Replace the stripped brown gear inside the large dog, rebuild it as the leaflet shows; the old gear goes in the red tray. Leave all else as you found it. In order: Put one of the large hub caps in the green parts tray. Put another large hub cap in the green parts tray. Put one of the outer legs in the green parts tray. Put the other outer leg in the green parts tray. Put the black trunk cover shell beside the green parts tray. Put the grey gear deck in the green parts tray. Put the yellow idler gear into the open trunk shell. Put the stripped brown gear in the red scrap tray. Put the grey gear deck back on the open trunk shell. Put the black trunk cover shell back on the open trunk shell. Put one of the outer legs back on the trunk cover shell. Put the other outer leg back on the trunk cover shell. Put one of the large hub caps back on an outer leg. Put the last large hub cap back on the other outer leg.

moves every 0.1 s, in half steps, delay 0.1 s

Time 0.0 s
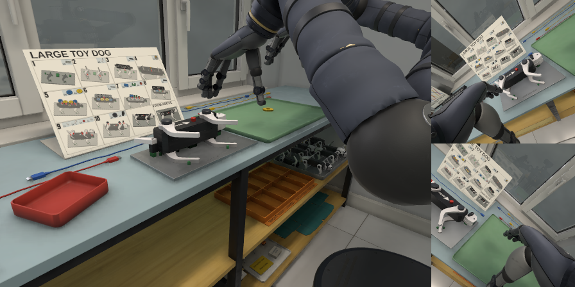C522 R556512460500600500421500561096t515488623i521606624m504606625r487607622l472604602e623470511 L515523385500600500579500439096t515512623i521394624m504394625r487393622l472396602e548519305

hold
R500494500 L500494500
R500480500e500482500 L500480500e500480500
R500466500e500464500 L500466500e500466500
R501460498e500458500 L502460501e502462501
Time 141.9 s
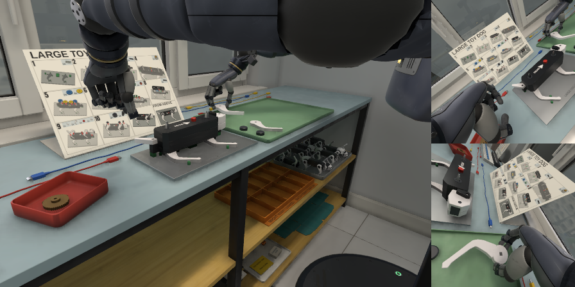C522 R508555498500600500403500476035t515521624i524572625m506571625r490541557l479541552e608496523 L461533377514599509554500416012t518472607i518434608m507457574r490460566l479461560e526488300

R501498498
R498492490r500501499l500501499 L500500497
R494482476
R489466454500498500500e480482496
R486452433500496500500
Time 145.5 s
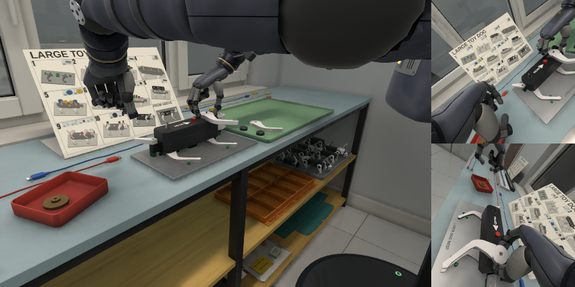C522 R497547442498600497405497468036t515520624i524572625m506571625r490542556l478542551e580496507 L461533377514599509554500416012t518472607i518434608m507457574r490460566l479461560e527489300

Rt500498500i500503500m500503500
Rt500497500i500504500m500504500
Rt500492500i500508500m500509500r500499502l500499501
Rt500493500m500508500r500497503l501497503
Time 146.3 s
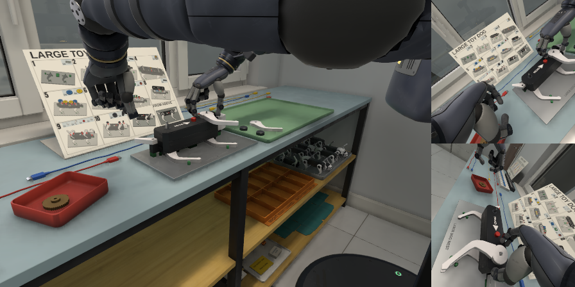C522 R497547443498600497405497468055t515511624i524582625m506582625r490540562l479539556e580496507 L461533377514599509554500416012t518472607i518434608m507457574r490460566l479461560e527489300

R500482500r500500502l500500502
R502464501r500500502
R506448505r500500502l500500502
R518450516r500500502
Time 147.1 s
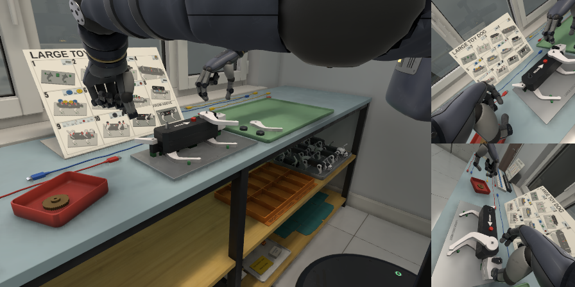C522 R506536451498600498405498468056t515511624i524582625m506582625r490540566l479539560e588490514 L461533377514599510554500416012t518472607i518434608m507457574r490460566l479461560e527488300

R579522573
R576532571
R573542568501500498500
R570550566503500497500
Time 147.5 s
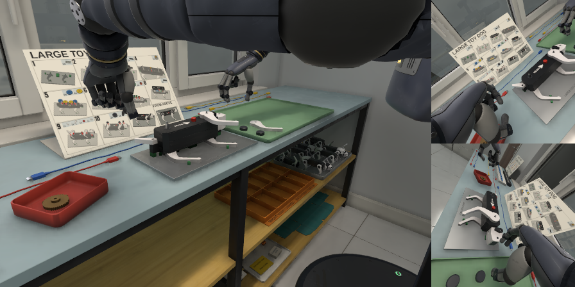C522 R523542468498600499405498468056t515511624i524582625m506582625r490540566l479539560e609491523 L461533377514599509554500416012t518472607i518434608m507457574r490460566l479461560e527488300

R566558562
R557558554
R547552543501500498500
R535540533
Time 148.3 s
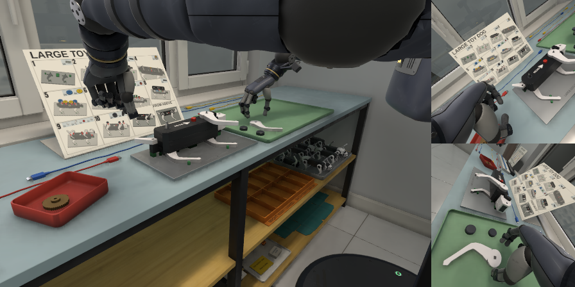C522 R540559485500600500405500468056t515511624i524582625m506582625r490540566l479539560e633492527 L461533377514599509554500416012t518472607i518434608m507457574r490460566l479461560e527488300

hold
hold
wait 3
R500504500500504500500
R500510500500508500500
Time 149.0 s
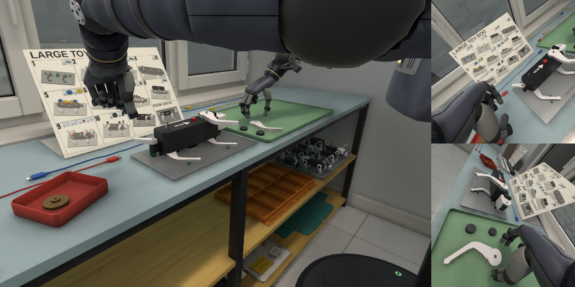C522 R541559485500600500405500468056t515511624i524582625m506582625r490540566l479539560e633492527 L461533377514599509554500416012t518472607i518434608m507457574r490460566l479461560e527488300

R501516498500510500500
R500520500500512500500
R500524500500510500500
R500526500
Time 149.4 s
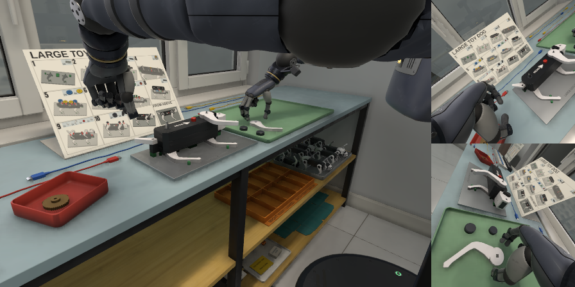C522 R541562485500600500403500475056t515511624i524582625m506582625r490540566l479539560e633493527 L461533377514599509554500416012t518472607i518434608m507457574r490460566l479461560e527488300

R500522500
R500516500e494498500
hold
Rt500501500i500501500
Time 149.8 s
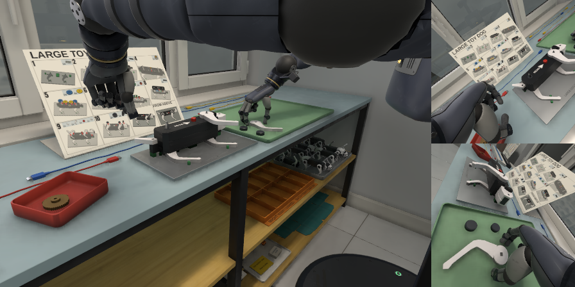C522 R540566485500600500403500477056t515511624i524581625m506582625r490540566l479539560e632494526 L461533377514599509554500416012t518472607i518434608m507457574r490460566l479461560e527488300

hold
Rt500509500i500492500m500492500
Rt500512500i500488500m500488500
Rt500512500
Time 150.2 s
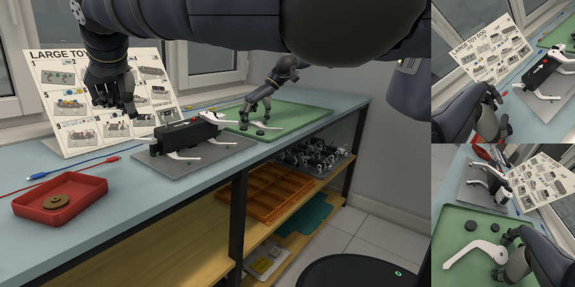C522 R541566485500600500403500477051t515512624i524579626m506578625r490540566l479539560e632494527 L461533377514599509554500416012t518472607i518434608m507457574r490460566l479461560e527488300

Rt500511500i500494500
R500506500t501504500m500499500
Rt501513498i499495499m500495499r500500498l500500498
Rt502521495i499491497m500491497r500500497
Rt502523495i499490498m500491497r500500497l501500497
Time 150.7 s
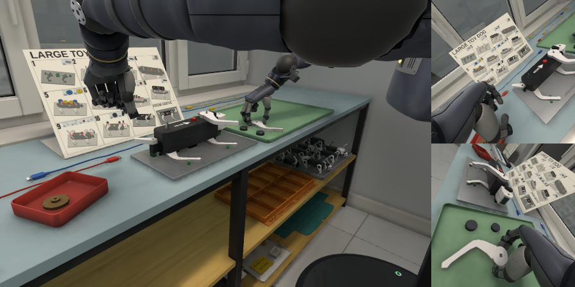C522 R541566485500600500403500477039t515516625i524570625m506570625r490540566l479539559e632494527 L462533377514599509554500416012t518472607i518434608m507457574r490460566l479461560e527488300

R497498500t502525494i499490498m500491497r500500497
R497488500r500500497l501500498
R498468499t502523495m499490497r500500497l500500498
R501450498i498489497r500500497l500500498
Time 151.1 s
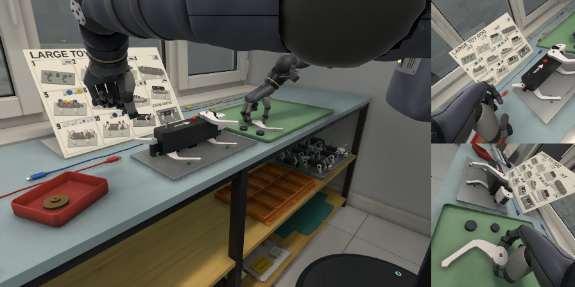C522 R540566485500600500403500477035t515519624i524569625m507569625r490540562l479539556e632494527 L461533377514599509554500416012t518472607i518434608m507457574r490460566l479461560e527488300

R502448501
R502462501r500501497l500501498 L502500501
R500478500
hold
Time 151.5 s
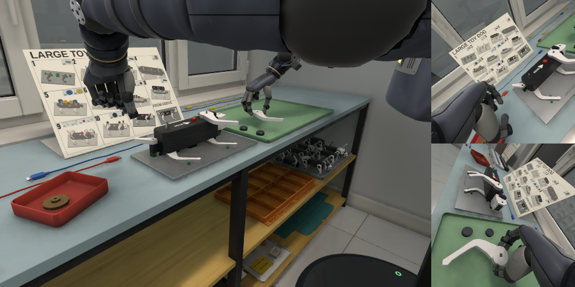C522 R541556485500600500403500477035t515519624i524569625m506569625r490540559l479540554e634491527 L462533377514599509554500416012t518472607i518434608m507457574r490460566l479461560e527488300

Rt501522495r499501499l500501498
L500500500
hold
R497498497r500501499l500501499
R488492490
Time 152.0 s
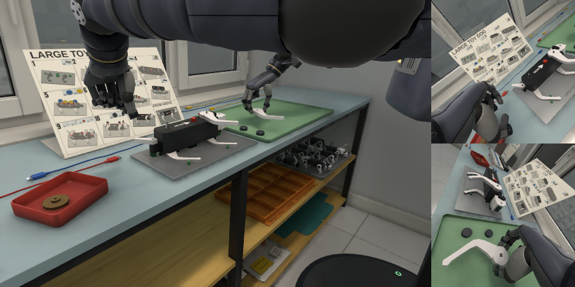C522 R541555485500600500403500477035t515519624i524569625m506569625r490542557l478541551e634491527 L461533377514599509554500416012t518472607i518434608m507457574r490460566l479461560e526488300

R476480476
R460468460500498500500
R448462447500496500500
R437458438500496500500
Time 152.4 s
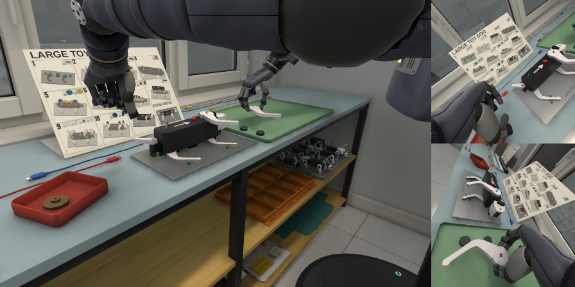C522 R536551480500600500403500476035t515519624i524569625m506569625r490542556l478542551e628492527 L462533377514599509554500416012t518472607i518434608m507457574r490460566l479461560e526488300

R431458433499496502500e405494485
R431464430499496502500
R429472429500496500500
R426478426500494503500
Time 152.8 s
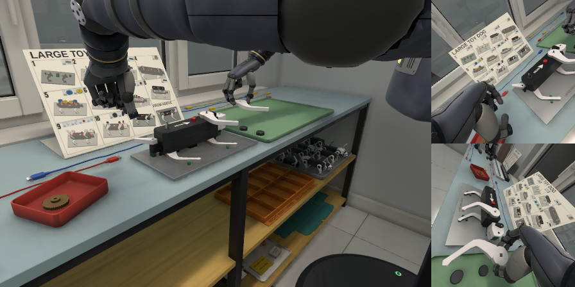C522 R522543465500600500404500473035t515519624i524569625m506569625r490542556l478542551e608491523 L461533377514599509554500416012t518472607i518434608m507457574r490460566l479461560e526488300

R426484426500494503500
R426492426499496502500
R426496426499496502500e413500444
R426498426500494503500e419494441
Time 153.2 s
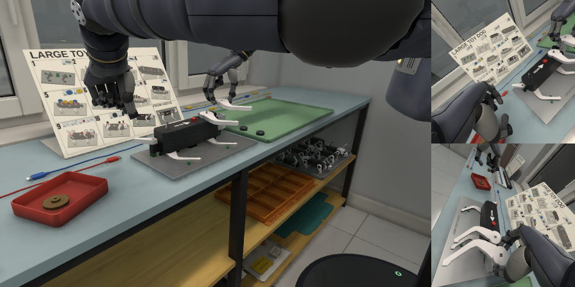C522 R506539449499600499405499470035t515519624i524569625m506569625r490542556l478542551e587492513 L461533377514599509554500416012t518472607i518434608m507457574r490460566l479461560e526488300

R426498426 L501500498
R425500425500496503500
R426500426499496502500
R429502429499496502500
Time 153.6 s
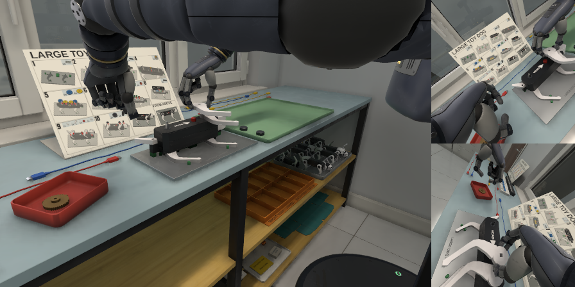C522 R490539432499600499406498466035t515519624i524569625m506569625r490542556l478542551e570492498 L461533377514599509554500416012t518472607i518434608m507457574r490460566l479461560e527489300

R436500437500496503500 L500500500
R445500447500496503500
R459500462e475494452
R477500478
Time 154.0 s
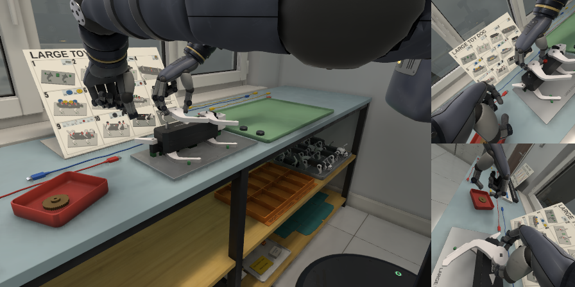C522 R476539418498600499407498463035t515519624i524569625m506569625r490542556l478542551e559493482 L461533377514599509554500416012t518472607i518434608m507457574r490460566l479461560e527489300

R488498490t500522495r500501500
R494500498
R498500499
hold
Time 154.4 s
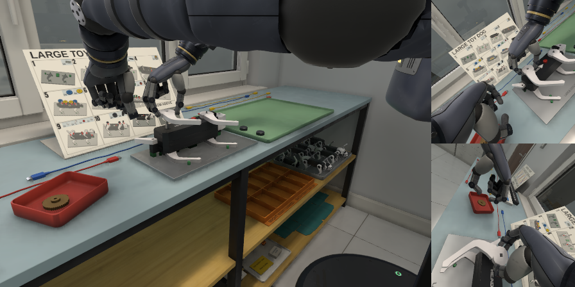C522 R472539415498600499407498463035t514519624i524569625m506569625r490543556l478542551e557492477 L461533377514599509554500416012t518472607i518434608m507457574r490460566l479461560e527488300

hold
R500500500
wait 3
R502504501499502502500
R503512503497504500500
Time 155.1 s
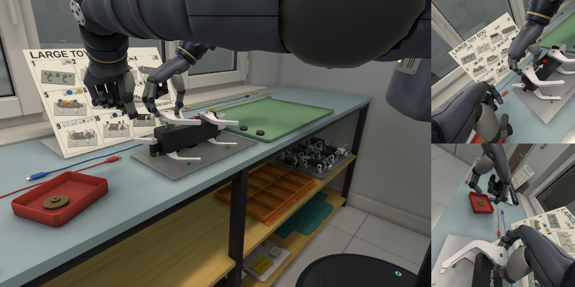C522 R472539414497600499407497463035t513519624i524569625m506569625r490543556l478542551e557492477 L461533377514599509554500416012t518472607i518434608m507457574r490460566l479461560e527488300

R502520501497502500500
R500522500
R500522500
R501520498
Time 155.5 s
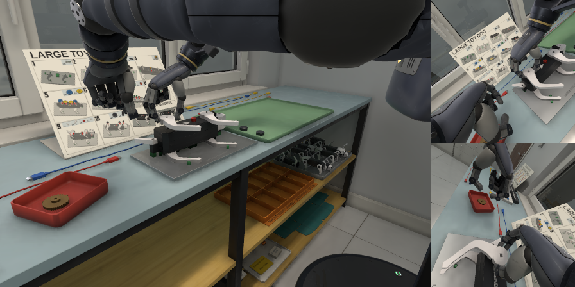C522 R472544415497600498407496464035t513519624i524569625m506569625r490543556l478542551e557494478 L461533377514599509554500416012t518472607i518434608m507457574r490460566l479461560e527488300

R501518498t503522495m500489496
R500516500
hold
hold
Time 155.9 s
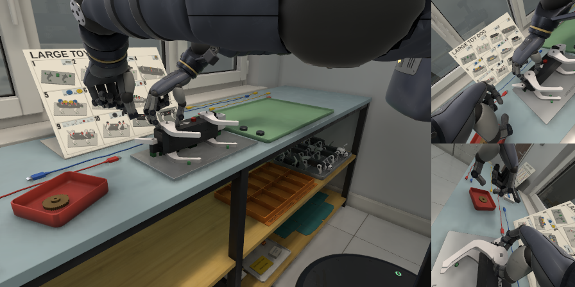C522 R472547415497600498407496464035t514519624i524569625m506569625r490543556l478542551e557497477 L461533377514599509554500416012t518472607i518434608m507457574r490460566l479461560e527488300

hold
Rt501511498i499494498m500494498
Rt500501500i500500501m500499500
Rt500499500i500502500m500501500
Rt500498500i500503500m500503500
R502502501t500497500i500503500m500504500
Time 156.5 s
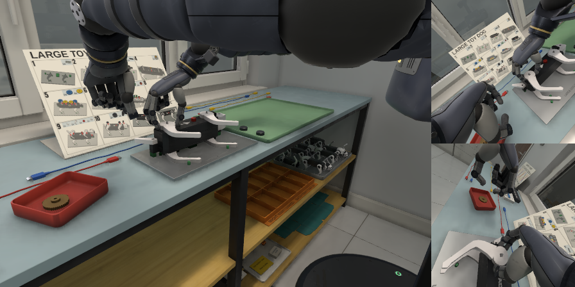C522 R472547415497600498407496464038t514517624i524570626m506570625r490543556l478542551e557497477 L461533377514599509554500416012t518472607i518434608m507457574r490460566l479461560e527488300

Rt501493500i500509500m500510500r500499502l500499501
Rt501490500i500510500m500510500r500500504l501497503
Rt501490500r500499504l500498504
Rt501492500m501503500r500497504l500500505
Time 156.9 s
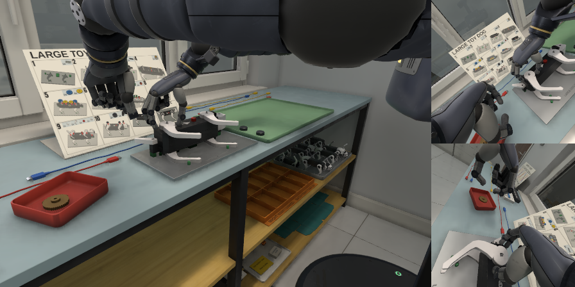C522 R473547415497600498407496464051t514513624i524579626m506579625r490542558l478541552e557497477 L461533377514599509554500416012t518472607i518434608m507457574r490460566l479461560e527488300

Rr500498504l501500505
R500496500t501496500r500498504l501499504
R500486500r500500502l501499503
R500468500t500502500r500500502
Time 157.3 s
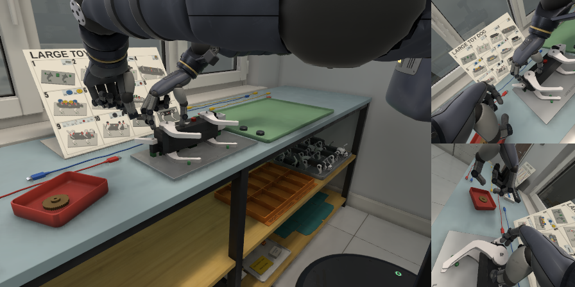C522 R473547415497600498407497464061t515506624i524582626m506582625r490540563l479539558e557497477 L461533377514599509554500416012t518472607i518434608m507457574r490460566l479461560e527488300

R500454500t500506500
R500456500r500500502
R500468500
R500482500
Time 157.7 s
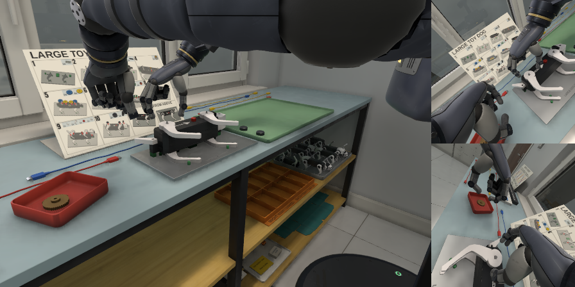C522 R473539415497600497407496464057t516510624i524582626m507582625r490540566l479539560e557493478 L461533377514599509554500416012t518472607i518434608m507457574r490460566l479461560e527488300

R500492500t499501500
hold
hold
hold
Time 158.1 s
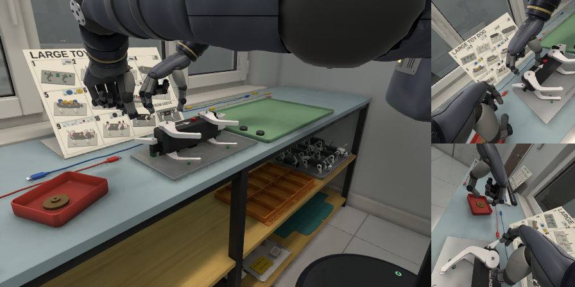C522 R472537415497600498407496464056t515511624i524582626m507582625r490540566l479539560e557492478 L461533377514599509554500416012t518472607i518434608m507457574r490460566l479461560e527488300

Rt500499500i500501500m500499500
Rt500494501i498507501m499490497
Rt500486501i495515501m498471480
Rt500481499i494519498m499465461
Rt501483498i494515497m501475459
Rt500490498
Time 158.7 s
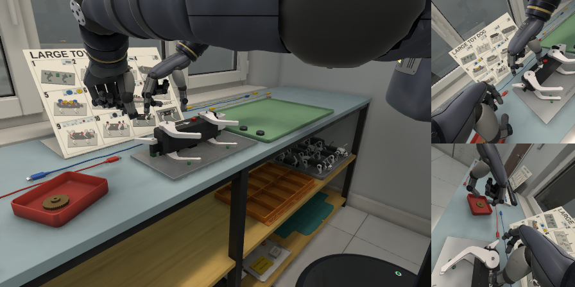C522 R472537415497600498407496464062t515498625i519597626m505553604r490540566l479539560e557492478 L461533377514599509554500416012t518472607i518434608m507457574r490460566l479461560e527488300

Rt500496499i498503499
Rm500500495
Rm500500496
R507500504500502500500t500508501i500492501
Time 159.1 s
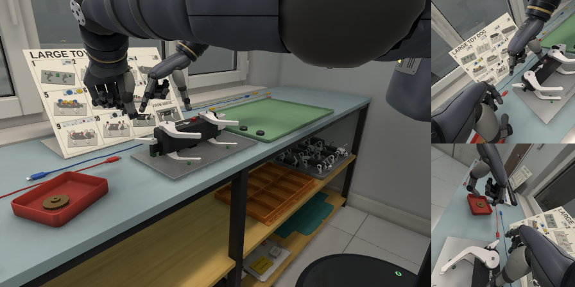C522 R472537415497600498407496464071t515488623i515605624m506543577r490540566l479539560e557492478 L461533377514599509554500416012t518472607i518434608m507457574r490460566l479461560e527488300

R516498509t500511501i500484501
R533498523500504500500t500513501i500484497e517494536
R557498538500506500500t500510497i499486489e531492559
R578500551501508498500t500511491i501488483e545496573
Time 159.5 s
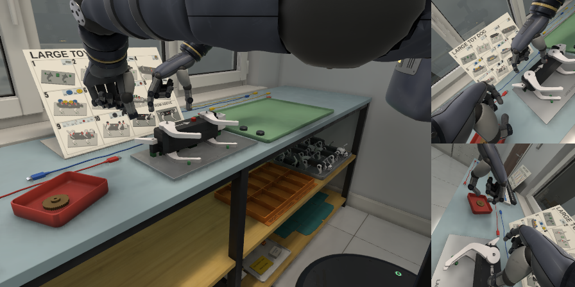C522 R476537417497600498406496466052t515499624i515590624m506543575r490540566l479539560e559492482 L461533377514599509554500416012t518472607i518434608m507457574r490460566l479461560e527488300

R589500556501508498500t501513483i501490487e556494579
R595500558500510497500i501491494
R595500558500510497500t500511491i500497499
R594498560500510497500t500503497i501497500
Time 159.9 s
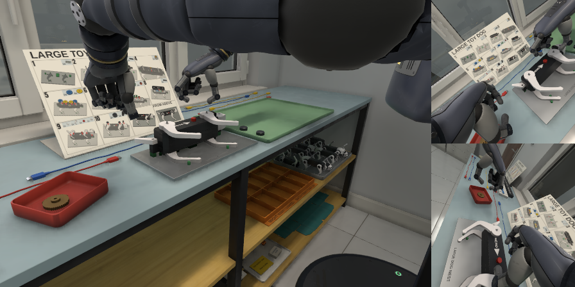C522 R494537429497600498404497472029t516515610i516575608m506543575r490540566l479539560e571491499 L461533377514599509554500416012t518472607i518434608m507457574r490460566l479461560e527489300

R595500561500510497500t500503499i500498500
R595502561501510496500t500500499i500498499
R594508560503510497500t500505499i500495498m500500498r500501498l500500499e585494552
R591520557501512498500t500500499i500499500m500501500r500501500l500500499
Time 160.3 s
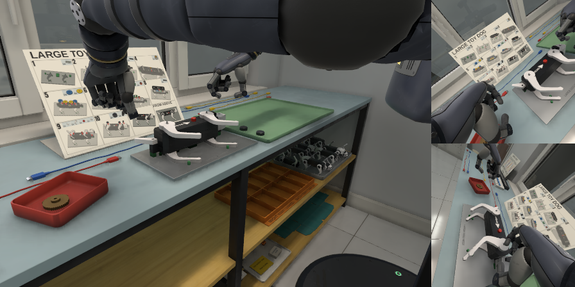C522 R514537442498600498402498480023t516519607i517572608m506543575r490540566l479539560e587491513 L461533377514599509554500416012t518472607i518434608m507457574r490460566l479461560e527489300

R588538554500512497500t501504499i501496499m500500498r500500498l500500499
R577558548501510496500t501500501i500502501m500500501r500500501l500500501
R564574539501510496500t500500501i500499500m501500500r499500500l500500501
R549580529500508497500t500500501i499503501m500500501r500500501
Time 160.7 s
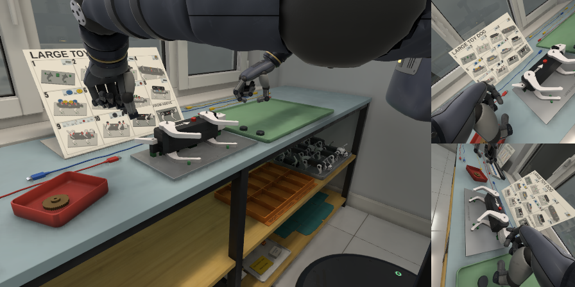C522 R533545454499600499401499488018t517523606i517568607m506543573r490540565l479539559e606493522 L462533377514599509554500416012t518472607i518434608m507457574r490460566l479461560e527488300

R533574520500506500500
R521558513501506498500
R510536506
R505518504e500498500
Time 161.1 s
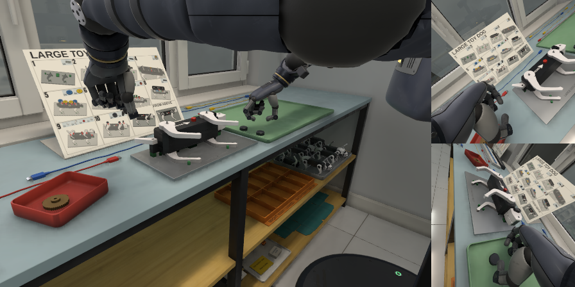C522 R541560459500600499400500494019t517523607i517571608m506543574r490540566l478539560e615499524 L462533377514599509554500416012t518472607i518434608m507457574r490460566l479461560e527488300

R502508501
hold
R500500500500502500500
hold
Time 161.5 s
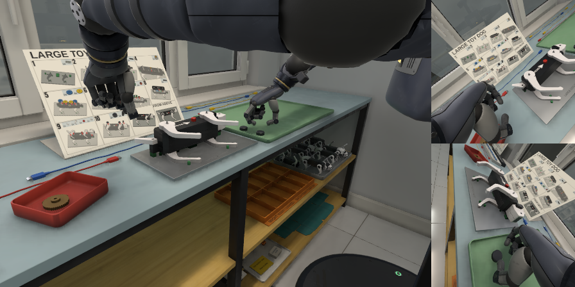C522 R541563460500600500400500494019t517523607i517571608m506543574r490540566l479539560e615499524 L461533377514599509554500416012t518472607i518434608m507457574r490460566l479461560e527488300

R500500500
hold
hold
R500508500
R500518500
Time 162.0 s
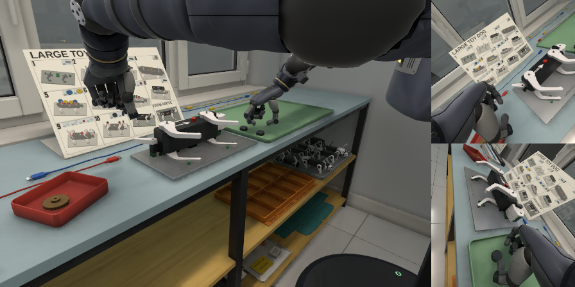C522 R541563460500600500400500495019t517523607i517571608m506543574r490540566l479539560e615499524 L461533377514599509554500416012t518472607i518434608m507457574r490460566l479461560e527488300

R500528503
R500532503
R500526500
R500518500
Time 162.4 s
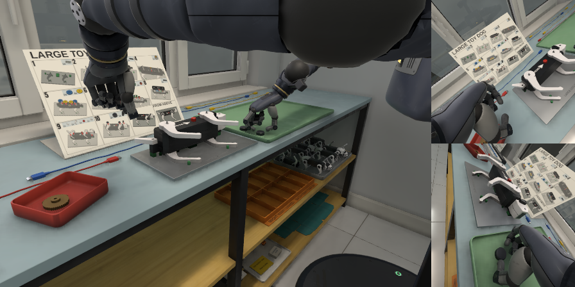C522 R541569460500600500400500495019t517523607i517571608m506543574r490540566l479539560e615501523 L461533377514599509554500416012t518472607i518434608m507457574r490460566l479461560e527488300

R500508500
hold
hold
Rt500504500i500496500
Rt501511500i502488500
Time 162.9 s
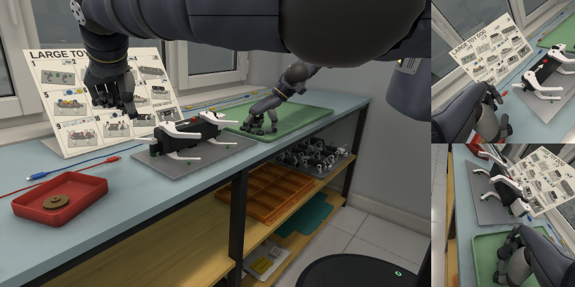C522 R541571460500600500400500495019t517523607i517571608m506543574r490540566l479539560e615503523 L461533377514599509554500416012t518472607i518434608m507457574r490460566l479461560e527488300

Rt500503499i500498499
Rt500497499i500500499
Rt500501498i500496497m500500499r500500499l500500499
Rt500506498i501492497m500500497r500500497l501500497
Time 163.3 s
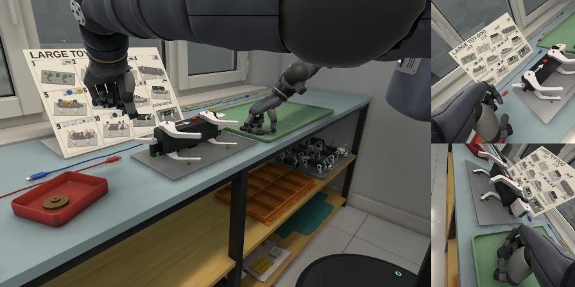C522 R541570460500600500400500495014t517526606i517568607m506543574r490540566l479539560e615503523 L461533377514599509554500416012t518472607i518434608m507457574r490460566l479461560e527488300

R500498500t501508498i502491497
R500488500m500500497r500500497l501501497
R500476500t501509497i501492497m500500497r500500497l501500497
R500458500t501510496i501492497m500500497r500500497l500500498
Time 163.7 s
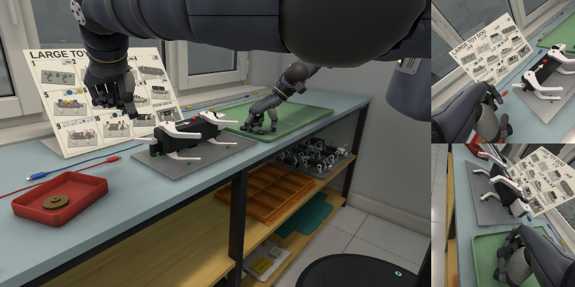C522 R541570460500600500400500495012t517527606i518564607m506543571r490540563l479539557e615502523 L461533377514599509554500416012t518472607i518434608m507457574r490460566l479461560e527488300

R500446500i501491497m500500497r500500497l500500498
R500456500m500500497r500500497l500500498
R500472500
R500486500t500509496m501500497r500501498l500501498
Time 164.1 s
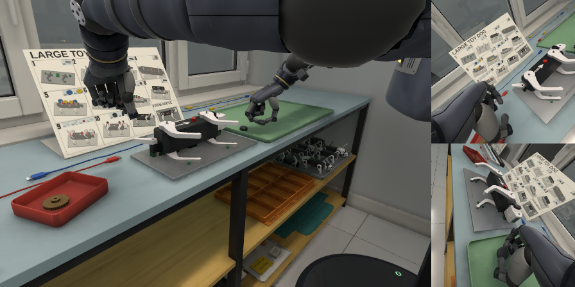C522 R541560460500600500400500495011t518528607i518565608m506543567r491540559l479540554e616499524 L461533377514599509554500416012t518472607i518434608m507457574r490460566l479461560e527488300

hold
hold
Rm500501499r499501499l500501499
hold
R494492495
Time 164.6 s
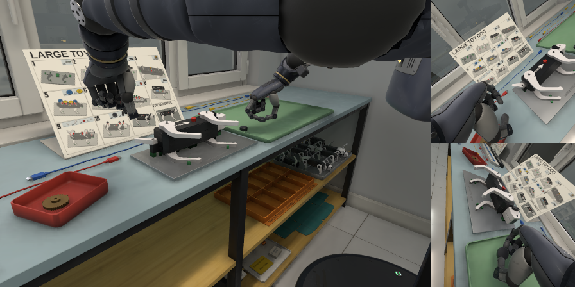C522 R541558460500600500400500495011t518528607i518565608m507544564r490541557l478541551e616498524 L461533377514599509554500416012t518472607i518434608m507457574r490460566l479461560e527488300

R485482490m500501499r500502499l500501500
R470466482
R455454472502500501500e442484487
R440450462
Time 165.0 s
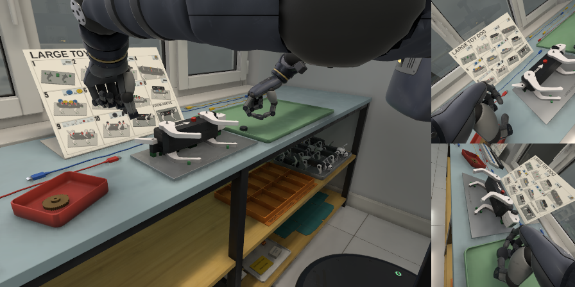C522 R538555458500600500400500495012t518528607i518565608m507545563r490543556l478542551e612497523 L462533377514599509554500416012t518472607i518434608m507457574r490460566l479461560e527488300

R428452454
R420462449
R417472447
R415484445e412496446
